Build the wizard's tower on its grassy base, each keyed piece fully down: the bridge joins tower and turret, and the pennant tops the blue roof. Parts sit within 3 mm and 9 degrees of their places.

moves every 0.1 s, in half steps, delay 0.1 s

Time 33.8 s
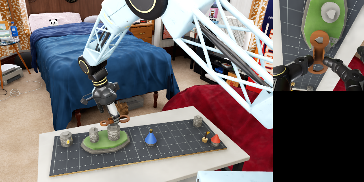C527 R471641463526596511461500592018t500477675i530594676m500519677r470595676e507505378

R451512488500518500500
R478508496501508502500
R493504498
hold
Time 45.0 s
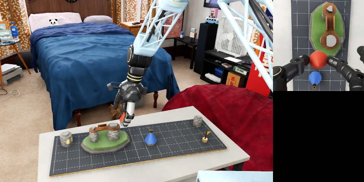C527 R485638459479598496485500599038t500468675i530595676m500529677r470595676e539488391

R437500497502540499500e451510472
R437500497502538499500
R436502495500538500500
R436502495500538500500
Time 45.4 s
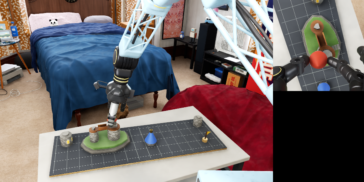C527 R471639459480598503514500599038t500468675i530595676m500529677r470595676e529490385

R439504496502538499500
R436504495502538501500
R438508494502538501500
R454508498502528499500
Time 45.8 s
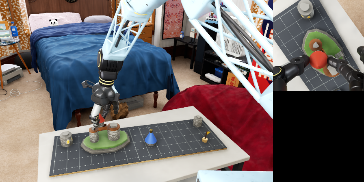C527 R458639458481598508541500591038t500468675i530595676m500529677r470595676e517495378

R470508498500518500500
R487504499
hold
R500500500502500499500
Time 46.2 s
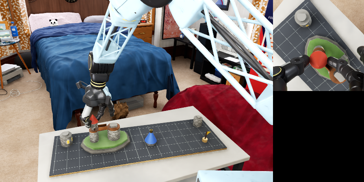C527 R452641458482598510551500586038t500468675i530595676m500529677r470595676e511499375

hold
hold
R501504504
R499508504
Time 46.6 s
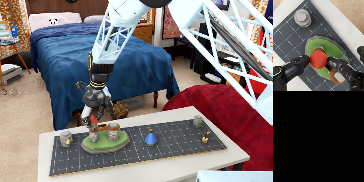C527 R452641458482598511551500586038t500468675i530595676m500529677r470595676e510499374

R497510503
R498510501
R502510499
R502512499
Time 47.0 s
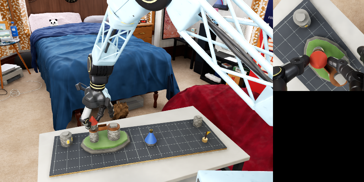C527 R452643458482598511551500586038t500468675i530595676m500529677r470595676e510500375

R500512500
R500510500
hold
hold
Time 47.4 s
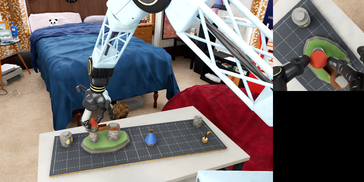C527 R452646458482598511551500586038t500468675i530595676m500529677r470595676e509502376

hold
Rt500506499m500492499
Rt500502500m500497500
R500498500t500499500m500500499
R500498500m500500499
R500496500t500499500m500501500
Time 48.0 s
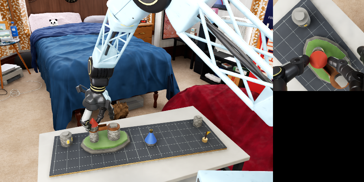C527 R452646458482598511551500586039t500468676i530595676m500530678r470595676e509502376

R502494499t500499500m500501500
R507488496t500497500m500503500
R514478492501502502500t500493500i500510495m500506500r500510495
R518446483503504503500t500490500i500519490m500510500r500517491
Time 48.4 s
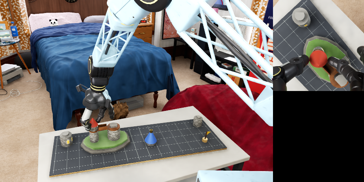C527 R452644458482598511551500586043t500466676i530595676m500532677r470595676e510501375

R516418477506506509500t500489500i500520488m500510500r500517490
R498422476511512516500i500515490r500513491
R478448481515518523500i500510492m500504501
R467474486518520526500i500508493r500506495
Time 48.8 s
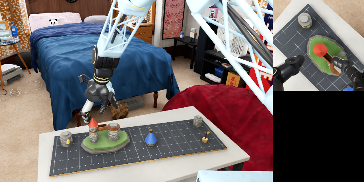C527 R454631454476596517556499583064t500455676i530616665m500542677r470613667e517489368

R468482488519522526500i500505496
R473488491521522525500r500505496
R473494493523524523500i500505496r500505496
R474500495525524522500r500505496
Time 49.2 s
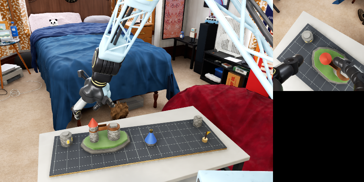C527 R447626452463587534568500573067t500453676i530623659m500544678r470615665e523483365

R473500491525524522500r500505496
R474500495524526520500i500501499r500505496
R472502495524526518500r500505496
R471504491525526516500r500505496
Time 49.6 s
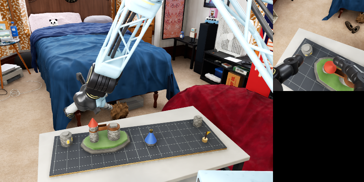C527 R442625452460573555580499560068t500453676i530623659m500544678r470620661e524484368

R471506493525528516500
R472508495525530514500
R470510498524532512500r500502498
R468510498525532508500
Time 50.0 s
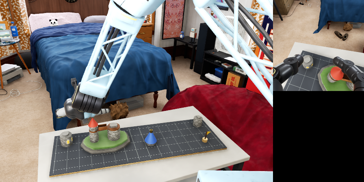C527 R436626451465558573590500543068t500453676i530623658m500544678r470623659e514490365

R468510498522534506500
R468512498520536505500
R469512500519536503500
R467514501517538502500
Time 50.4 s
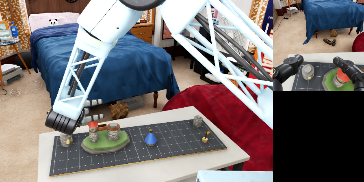C527 R430628451482545588598500520068t500453676i530623658m500544678r470623659e500502359

R467516501513538501500
R468518503508538500500
R468518503506538500500
R468520505502540499500
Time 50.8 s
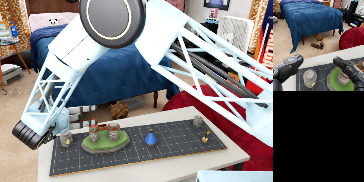C527 R424631451507537593600500493068t500453676i530623658m500544678r470623659e489517357

R471522506498540501500
R474524509493538504500
R478528510491536505500
R481534514487534506500
